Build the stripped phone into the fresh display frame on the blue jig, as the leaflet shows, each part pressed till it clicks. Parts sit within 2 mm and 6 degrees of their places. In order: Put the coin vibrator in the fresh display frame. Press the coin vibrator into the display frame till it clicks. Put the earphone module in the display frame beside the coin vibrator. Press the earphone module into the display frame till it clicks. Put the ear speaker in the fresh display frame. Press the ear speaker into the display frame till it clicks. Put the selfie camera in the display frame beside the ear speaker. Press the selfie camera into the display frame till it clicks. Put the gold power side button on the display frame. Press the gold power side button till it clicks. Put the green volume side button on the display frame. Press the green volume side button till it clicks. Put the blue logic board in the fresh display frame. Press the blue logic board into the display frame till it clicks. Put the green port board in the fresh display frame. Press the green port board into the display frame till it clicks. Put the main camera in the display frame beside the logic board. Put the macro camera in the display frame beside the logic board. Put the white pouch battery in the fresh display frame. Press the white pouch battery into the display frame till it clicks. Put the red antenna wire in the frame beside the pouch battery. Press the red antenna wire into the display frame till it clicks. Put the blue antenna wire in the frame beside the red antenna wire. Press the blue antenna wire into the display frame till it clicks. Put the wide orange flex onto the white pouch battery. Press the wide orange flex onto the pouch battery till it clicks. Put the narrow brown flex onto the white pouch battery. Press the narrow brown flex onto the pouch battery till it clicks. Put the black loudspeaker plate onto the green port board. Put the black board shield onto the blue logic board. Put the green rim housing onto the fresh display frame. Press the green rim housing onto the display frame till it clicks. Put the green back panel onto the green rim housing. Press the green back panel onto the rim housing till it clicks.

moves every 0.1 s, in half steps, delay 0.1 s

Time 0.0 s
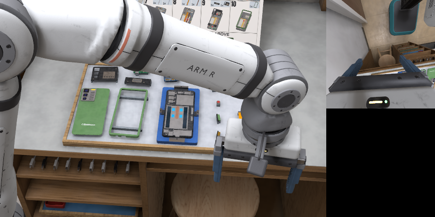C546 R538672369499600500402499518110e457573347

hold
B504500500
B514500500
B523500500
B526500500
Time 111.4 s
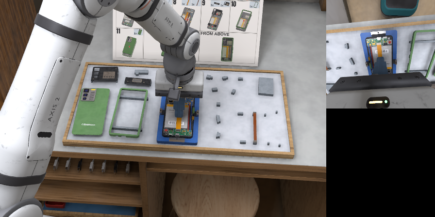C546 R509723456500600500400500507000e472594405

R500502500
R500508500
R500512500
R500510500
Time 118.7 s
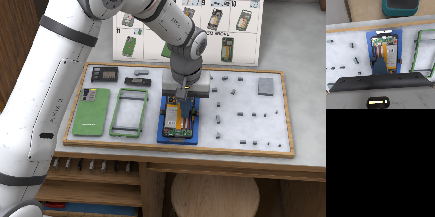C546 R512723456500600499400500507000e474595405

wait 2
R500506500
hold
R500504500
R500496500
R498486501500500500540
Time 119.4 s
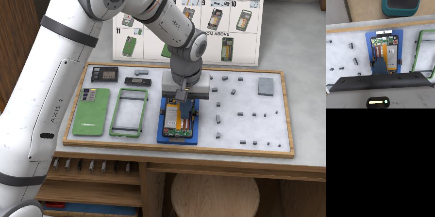C546 R512724455499600499400500507000e475596405

R488476512500500500540
R477474526500502500540
R460478547500502500540
R446484561500502500540
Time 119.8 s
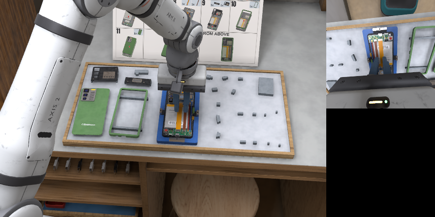C546 R509720459500600499400500508015e472594405

R436490568500502500540
R437496570502502499540
R437502570500502500540
R437504570500504500534
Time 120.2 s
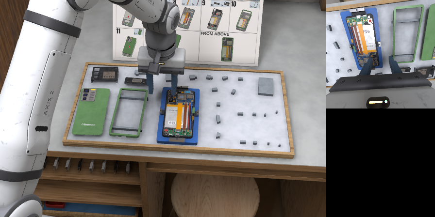C546 R497718473500600500400500509051e466596411

R440508566
R446510559
R456514548501502502500
R466518537
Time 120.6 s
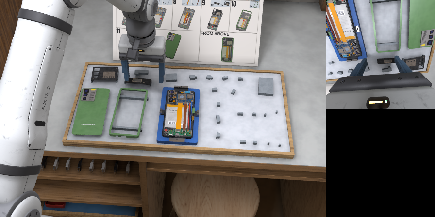C546 R485720486500600499401500511081e460600418

R479516522
R492512510
R498506501502502499500
hold
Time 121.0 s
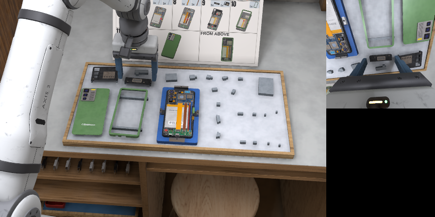C546 R481723490500600499401500512081e458604422

hold
hold
R500508500
R500516500
R500516500
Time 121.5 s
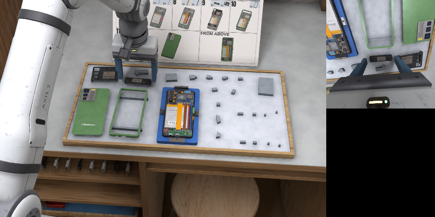C546 R481724490500600500401500512081e458604423

R500510500
hold
hold
R500500500500500500460
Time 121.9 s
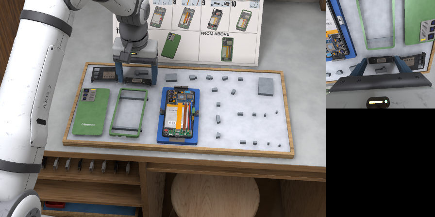C546 R481726490500600500401500512081e459605424

R500500500500500500460
R500500500500500500460
R500500500500500500460
R500500500500500500490
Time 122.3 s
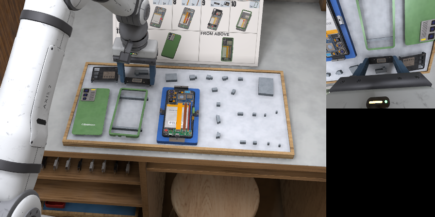C546 R481726490500600500401500512070e459605424

R500498500500500500490
R500498500500500500490
R500492500
R501484497
R508474483
R519468465500498500500
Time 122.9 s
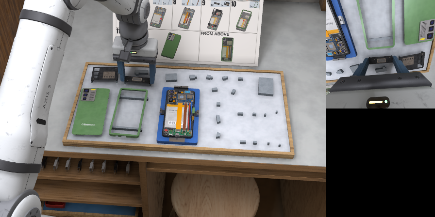C546 R481725490500600500401500512070e458604423

R534468439
R545476419498498501500
R552484406498498501500
R553490404
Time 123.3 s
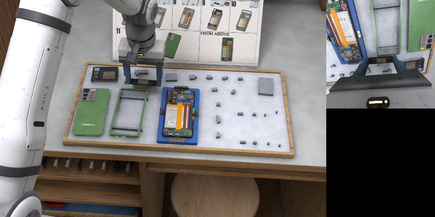C546 R487719479500600500401500511070e461597415

R554496401500496500500
R553500404
R550506407
R546510416497498499500
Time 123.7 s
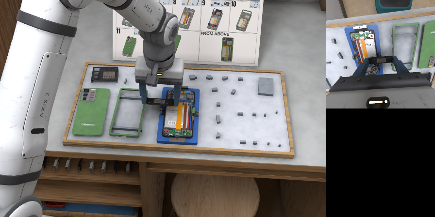C546 R498718459499600500400499509070e466591404

R538514433
R529516448499498498500
R518516468500498500500
R508514483
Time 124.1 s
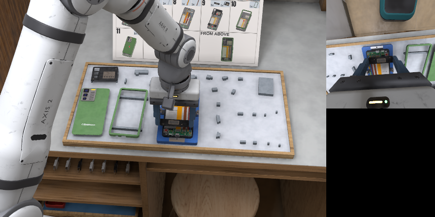C546 R506720445500600500400500508070e470589398

R503508497
hold
hold
hold
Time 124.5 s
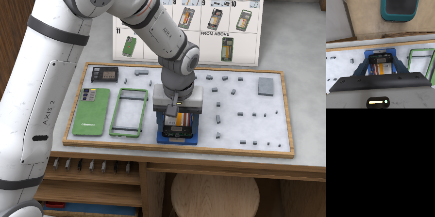C546 R508722443499600499400499507070e472589398

R500504500
R500508500
R500510500
R500510500
